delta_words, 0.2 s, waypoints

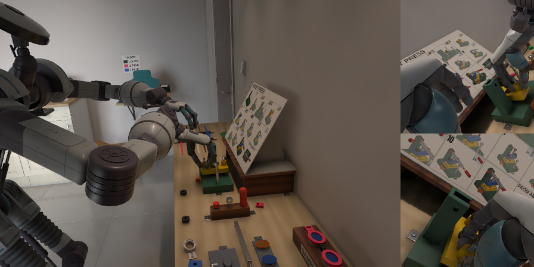R -17 491 1092, 13 99 0, 99 -13 4, 9, tips 21 44 152, 34 75 154, 9 70 154. L -86 403 1308, 39 87 -30, -69 49 53, 54, tips 22 -21 153, 34 -95 155, 9 -95 154. Base. Camera 580, -2 31 95, 100 6 0

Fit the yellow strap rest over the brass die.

R down 15 tipaway 0 close 9t505525490i496480492m500494497 L right 0 close 1t500500500i500500500 B500500500
